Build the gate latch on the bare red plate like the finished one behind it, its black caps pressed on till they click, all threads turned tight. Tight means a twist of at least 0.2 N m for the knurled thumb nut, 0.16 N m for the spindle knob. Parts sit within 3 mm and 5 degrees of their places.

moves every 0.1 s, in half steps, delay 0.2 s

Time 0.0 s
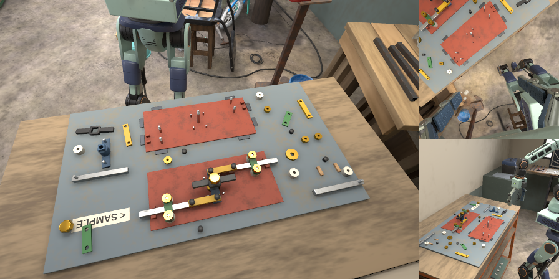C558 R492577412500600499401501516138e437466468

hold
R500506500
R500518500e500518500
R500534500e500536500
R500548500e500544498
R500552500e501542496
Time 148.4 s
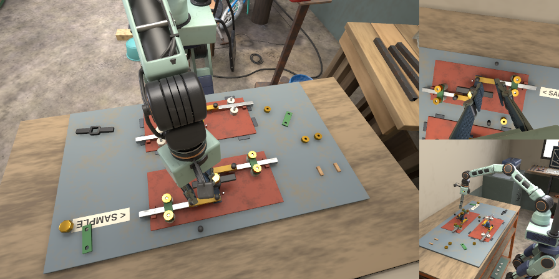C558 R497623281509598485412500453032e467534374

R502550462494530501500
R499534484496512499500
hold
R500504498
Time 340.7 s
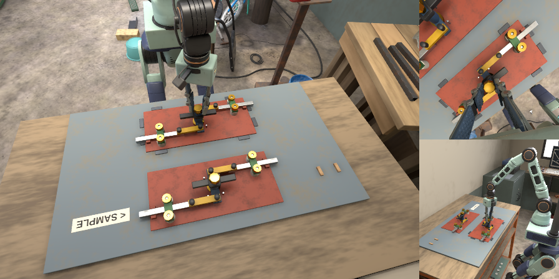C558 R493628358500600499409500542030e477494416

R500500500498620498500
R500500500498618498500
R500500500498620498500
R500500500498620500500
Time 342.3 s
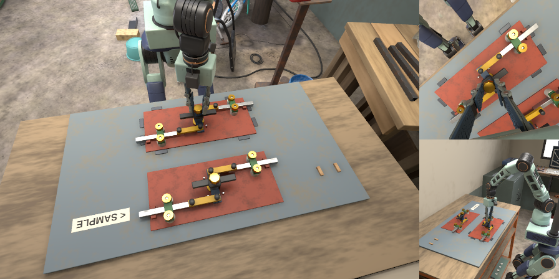C558 R493629358501600499598499481030e508502424

hold
R500498498500462500510e506504501
R500498498500424502507
R500500500500398502500
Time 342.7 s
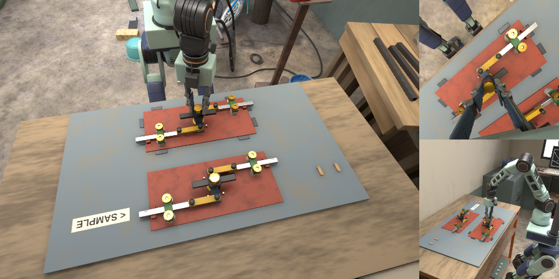C558 R493628358501600499599499490034e509502425

R498502500498386500500
R498500500498380500500
R500500502500380500500
R500500502500380502500
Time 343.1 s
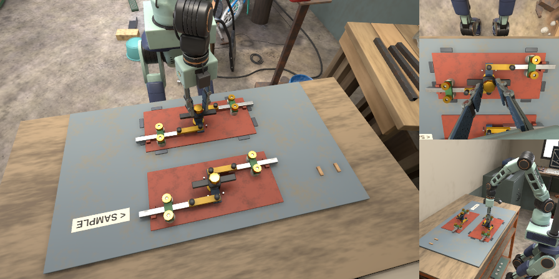C558 R493629358501600498567501574037e501499423

R500500500500380502500
R500500500500380500500
R500500500500380500500
R500500500500380500500
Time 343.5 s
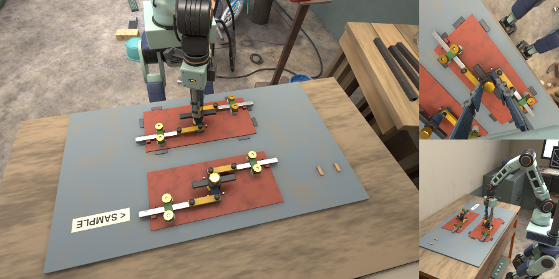C558 R493629358500600499495501600037e493496421

R500500500500380500500
R500500500500382500500
R500500500500378500500
R500500500500380500500
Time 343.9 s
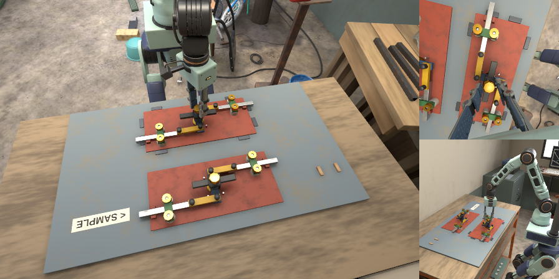C558 R493629358501600499419501559037e486495419

R500500500500382500500
R500500500498380500500
R500500500498380500500
R500500500500378500500
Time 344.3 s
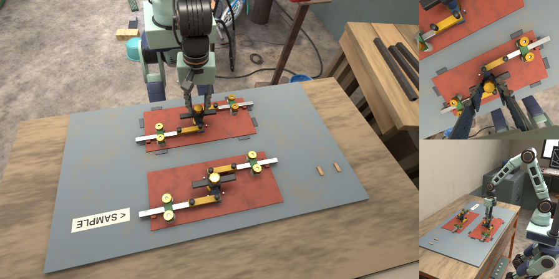C558 R493629358501600498407500462037e480494417

R500500500500382502500
R500500500500382502500
R500500502500382500500
R500500500500380500500
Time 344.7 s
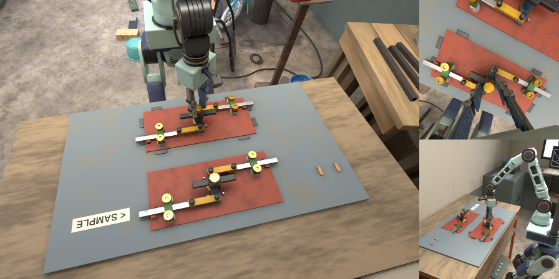C558 R493629358500600499461499408037e475494416

R500500500500378500500
R500500500500380500500
R500500500498380500500
R500500500498380500500
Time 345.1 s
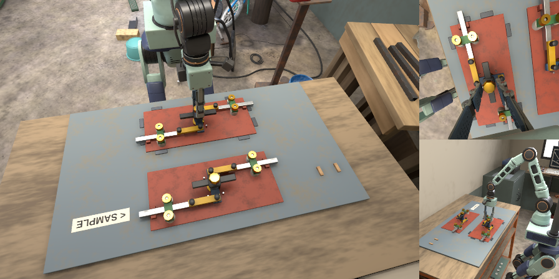C558 R493629358501600499548499412037e469494414

R500500500500380500500
R500500500500380502500
R500500500500380500500e479504494
R500500502500380500500e469506490
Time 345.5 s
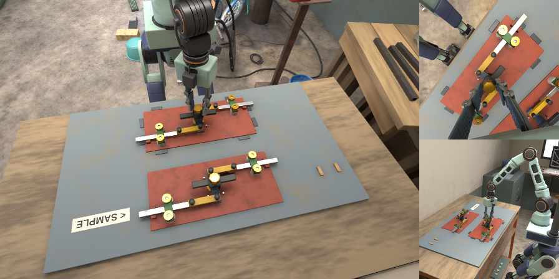C558 R493628358500600499599499483037e463495412

R500500500500388500500e445514480
R498500500500430500500
R498500498498474500500
hold
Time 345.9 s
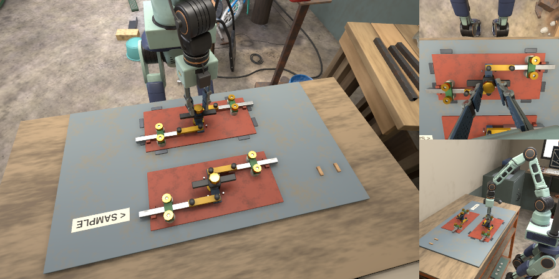C558 R493628358500600499584500554037e455497409

Re493502496
hold
hold
R502500500502536500483e498502500
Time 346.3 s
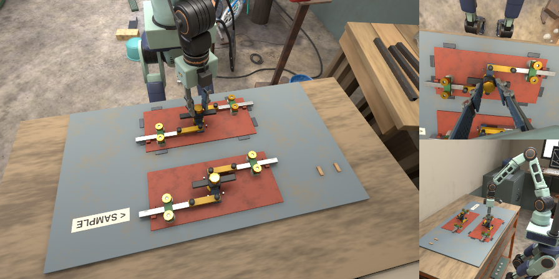C558 R493628358501600498583501556037e454497409

R502500500502576500500
R500500500500600498500
R500500500500612500500
R500500500500620500500
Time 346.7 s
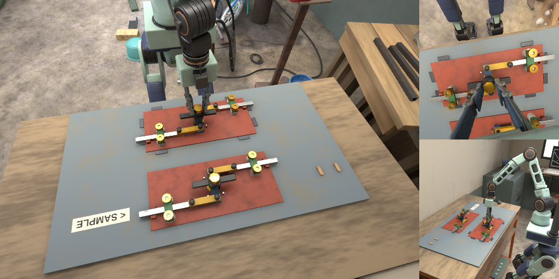C558 R493629358501600499599499513031e456497410

R500500500500620500500
R500500500500620500500
R500500500500622500500
R500500500500620500500
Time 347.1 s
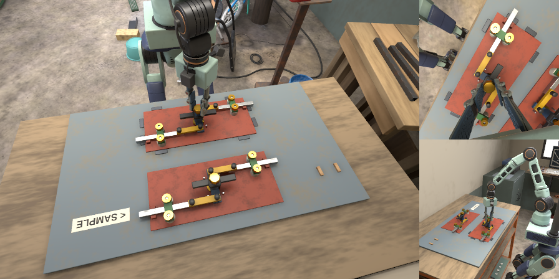C558 R493629358501600499572499431030e463495412

R500500500500620498500
R500500500500620498500
R500500500500620500500
R500500500502620500500
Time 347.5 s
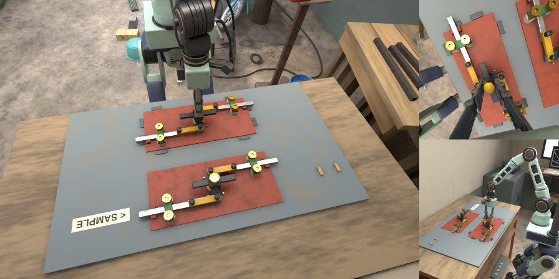C558 R493629358501600499490499401030e469494414

R500500500502622500500
R500500500500620498500
R500500500500620498500
R500500500502618498500
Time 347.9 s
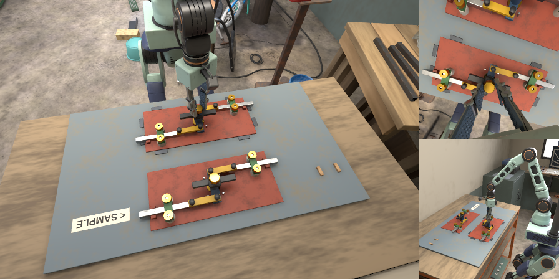C558 R493629358500600498416499446030e475494416

R500500500502620498500
R500500500500620498500
R500500500500620498500
R500500500500618498500
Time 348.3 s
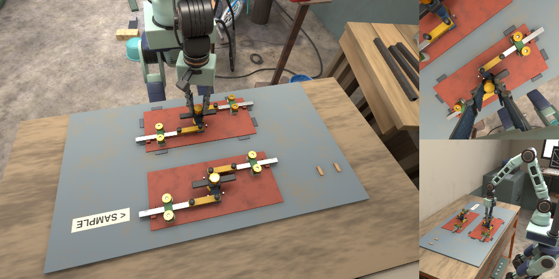C558 R493629358500600499405500532030e480494417

R500500500498622498500
R500498500498620500500
R500498500498620500500
R500498500498620498500
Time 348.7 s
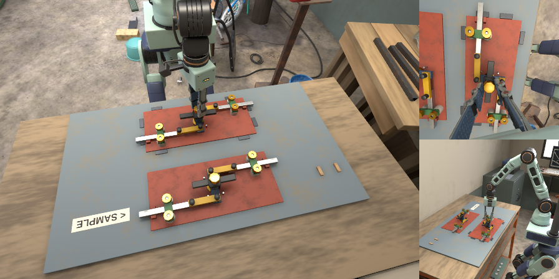C558 R493629358500600499466501594030e485495418

R500498500498622498500
R500498500500620500500
R500498500500620500500
R500498498500620500500e543510511
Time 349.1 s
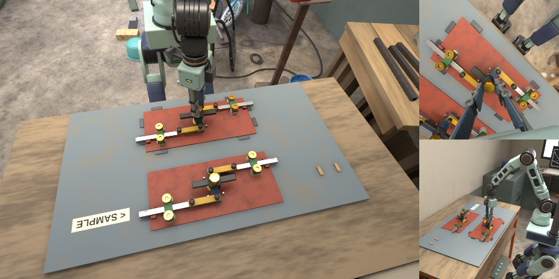C558 R493629358501600499553500585030e491496420

R500498498502620500500
R500500500502620500500e559522512
R500500498500612498500e582536519
R500498498500570500500
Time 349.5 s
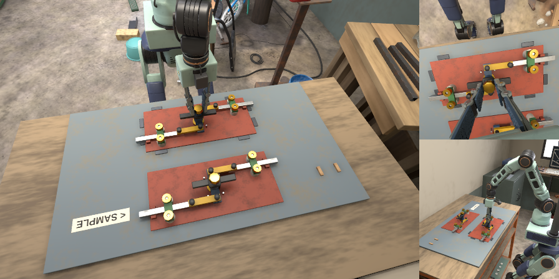C558 R493629358500600499599500512030e502499423

R500498498500526500500e529514506
hold
hold
R500498498498462500510e502500502
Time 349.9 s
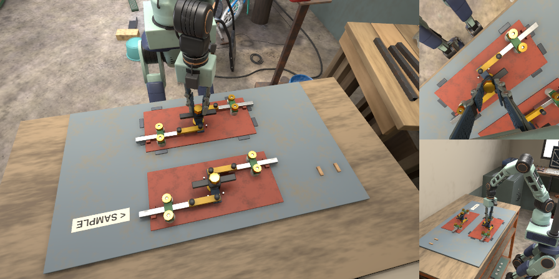C558 R493629358501600499598499480030e510503425

R500498498498424500507
R500498498498398502500
R498500502500384502500
R500502502500378500500
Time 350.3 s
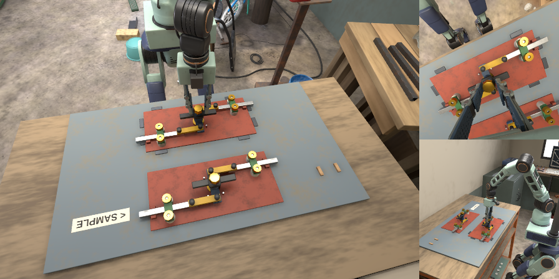C558 R493629358500600498593500537037e507501424

R500500500500378500500
R500500500500380502500
R500500502500380502500
R500500500500380500500
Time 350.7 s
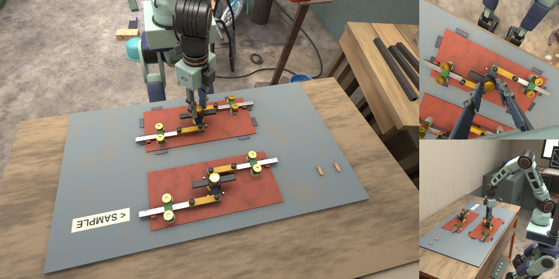C558 R493629358500600499540501592037e498498422

R500500500500380500500
R500500500500380500500
R500500500500382500500
R500500500500378500500
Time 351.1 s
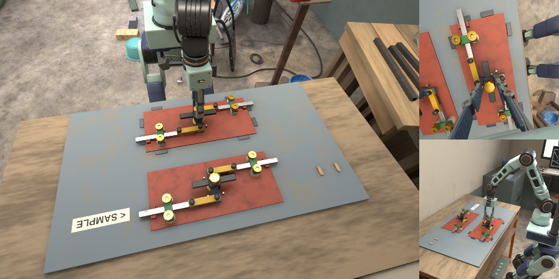C558 R493629358500600499453501588037e490496420

R500500500500380500500
R500500500500380500500
R500500500500380500500
R500500500498380500500
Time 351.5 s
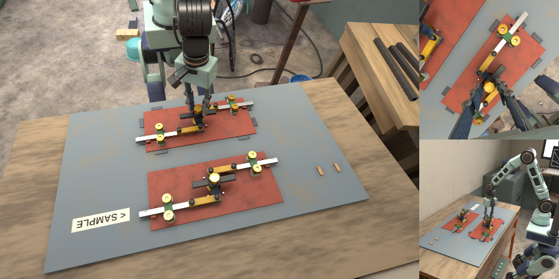C558 R493629358501600499401501517037e484495418

R500500500498380500500
R500500502500380500500
R500500500500380502500
R500500500500380502500
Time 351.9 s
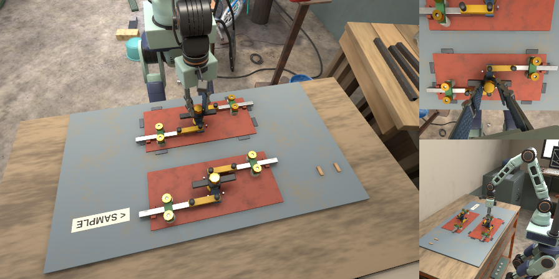C558 R493629358501600499425500434037e478494416

R500500500500380500500
R500500500500380500500
R500500500500380500500
R500500500500380500500
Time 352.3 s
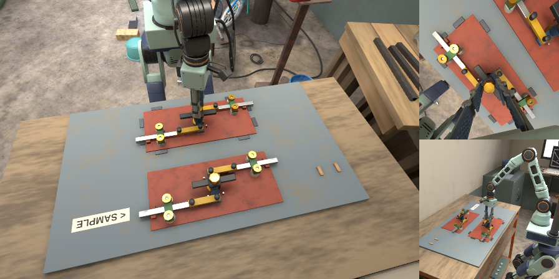C558 R493629358501600499505499400037e473494415

R500500500500382500500
R500500500498380500500
R500500500498380500500e480502496
R500500502500380500500
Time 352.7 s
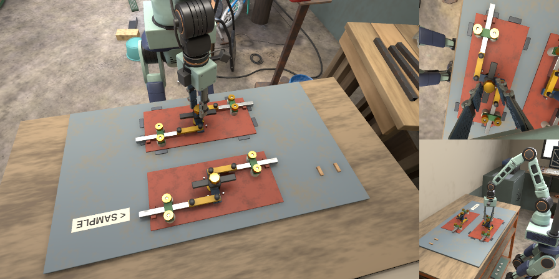C558 R493629358501600499581499441037e467495413

R500500500500380502500
R500500500500378500500e458510485
R500500502500388500500e435516478
R498500500500432500500
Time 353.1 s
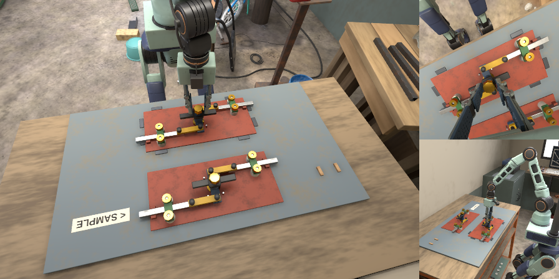C558 R493629358500600499596500528037e461496411

R498500498500474500500
hold
R502500500
R500500500500508500483e492502500
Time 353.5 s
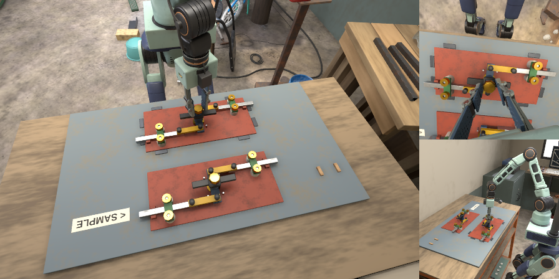C558 R493629358500600499583500556037e455498408

R500500500500538500500e490502498
R500500500500572498500
R500500500500598498500
R500500500500612500500
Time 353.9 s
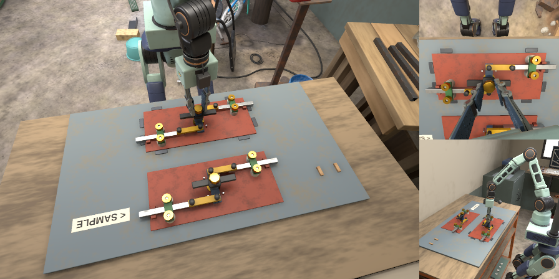C558 R493629358501600499595500531031e454498409

R500500500500618500500
R500500500500622498500
R500500500500622500500
R500500500500622500500
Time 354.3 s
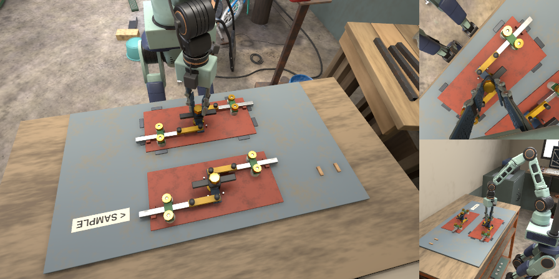C558 R493629358501600499586499449030e461496411

R500500500500620498500
R500500500500620498500
R500500500500620500500
R500500500500622500500
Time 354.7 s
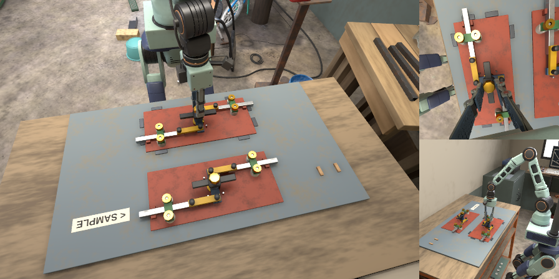C558 R493629358501600499502499400030e467495413

R500500500500620500500
R500500500502620500500
R500500500502620498500
R500500500500622498500
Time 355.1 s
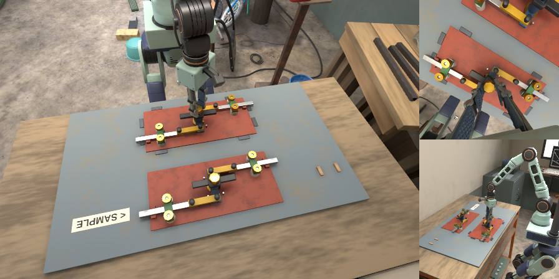C558 R493629358500600499431499428030e473494415

R500500500500622498500
R500500500500620498500
R500500500500620498500
R500500500500620498500
